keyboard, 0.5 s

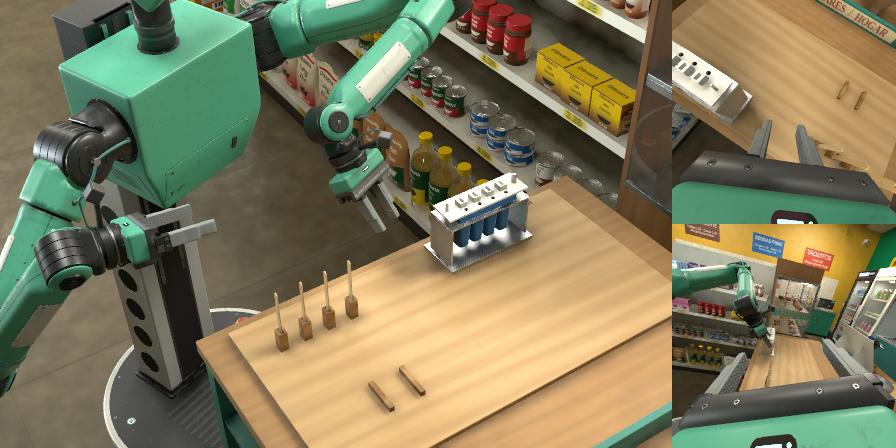R -271 940 1138, 88 7 47, 46 -38 -80, 110. L 29 1133 1349, 46 83 -31, -57 1 -82, 36. Base. Camera 1316, -4 64 76, 100 5 0

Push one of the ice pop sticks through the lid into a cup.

L> a73 f2 s40 e21 j1 x10
